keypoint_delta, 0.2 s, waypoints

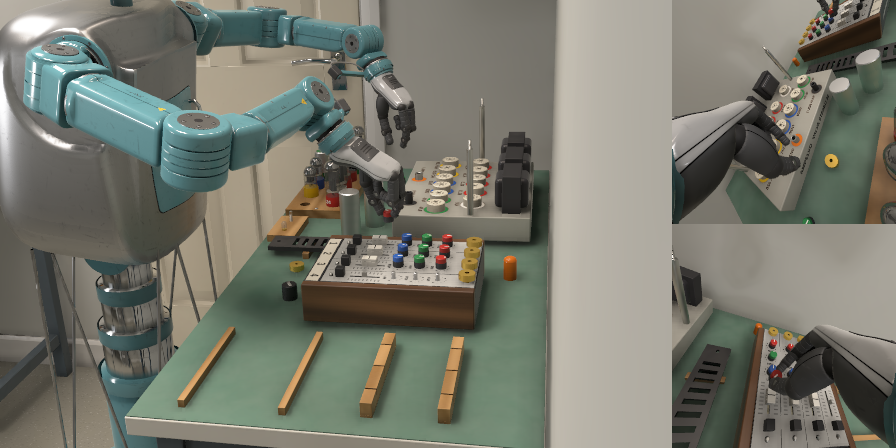R 57 512 1394, 15 97 21, 80 0 -59, 4, tips 15 32 124, 16 59 125, 7 45 62. L 97 511 1809, 0 100 0, -67 0 74, 12, tips 15 -28 124, 15 -66 125, 7 -44 74. Base. Camera 643, -2 36 93, 100 6 0

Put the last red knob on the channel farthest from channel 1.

R516502454514500494503500494t501512496i502489496m500500500 L500500500496500503502500496t500500500i500500500m500500500 B500500500
